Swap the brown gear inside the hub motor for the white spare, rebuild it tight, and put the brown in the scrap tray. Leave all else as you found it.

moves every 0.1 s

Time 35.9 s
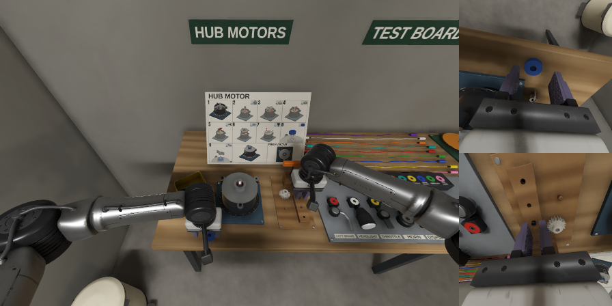C546 R557642335500600500400500500016e611583274 L478645303500600500400500500054e399592281 E500546

R472469494 L474459517
R462475491 L469461520
R456482489 L466464521
R454487488 L466464521
R453489488 L466464522
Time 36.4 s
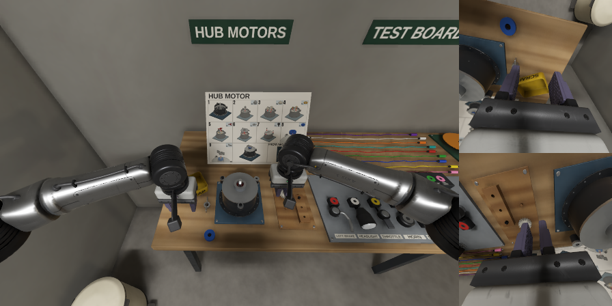C546 R537629329500600500400500500016e602578280 L461624314501600500400501500054e388579277 E500546

R453490489 L467466522
R453490489 L472471518
R454490489 L480478513
R457492489 L488487508
R463495490 L495495503
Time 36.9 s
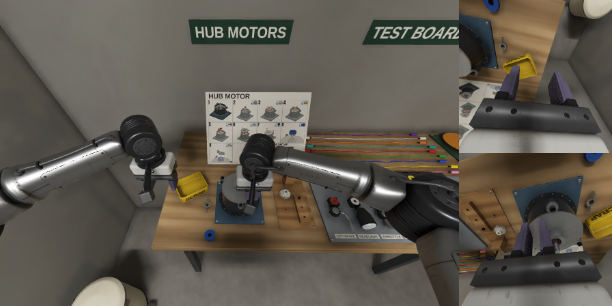C546 R510623322500600500400500500016e586576288 L448610322501600500400501500054e383573273 E500546

R473501493
R485509496
R494513498
R499510500 L501500500
R500505501
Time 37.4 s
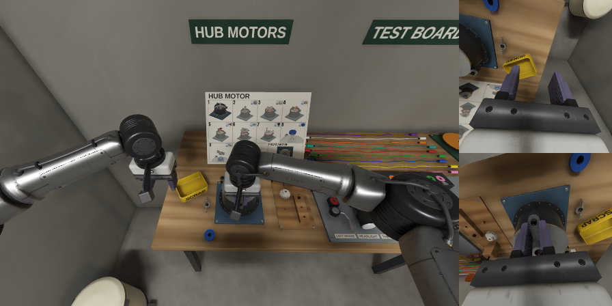C546 R504627321500600500400500500016e579579290 L448610322500600500400500500054e382572273 E500546

R500502500
hold
hold
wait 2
R503500500500500499497
R506500497
